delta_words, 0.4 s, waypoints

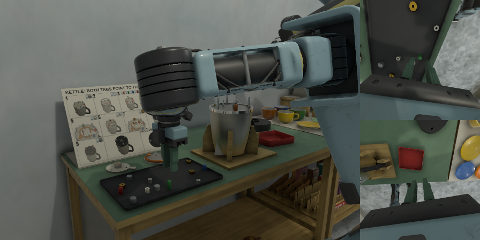R 468 98 1238, 1 100 -1, 71 0 71, 16. L -30 319 766, 1 100 -1, 60 -1 -80, 28. Base. Camera 395, 0 23 97, 100 0 0

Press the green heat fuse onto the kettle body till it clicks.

R right 0 L left 2 down 11 near 2 tipaway 0
